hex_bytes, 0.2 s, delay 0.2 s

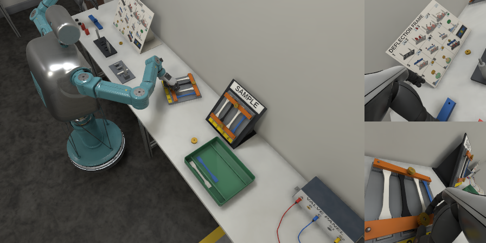R -70 1251 1079, 1 100 1, 88 -1 -47, 16, tips 16 25 107, 17 67 108, 7 45 63. L -678 1109 1720, 0 100 0, -96 0 -28, 96, tips 15 12 123, 21 -106 124, 4 -106 125. Base. Camera 1281, 0 83 56, 100 0 0

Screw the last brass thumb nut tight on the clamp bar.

800800800800800800C3480D805805800800800800800832800800800800800800000800800800800800800800800800800800800
